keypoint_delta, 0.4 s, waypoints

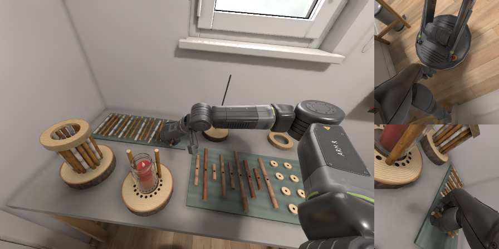R -40 444 384, 2 95 30, -100 0 6, 1, tips 15 35 124, 16 59 125, 7 44 72, -10 40 64, -21 39 58. L -298 632 -64, -48 88 -4, -88 -48 2, 96, tips 15 12 123, 21 -106 124, 4 -106 125, -13 -107 122, -28 -104 102. Base. Head -24 32. Camera 1271, 4 65 76, 100 -7 0

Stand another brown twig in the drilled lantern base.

R500469504497493519506493518t500502499i500497499m500500501r500500500l500500501 L500500500 B500500500
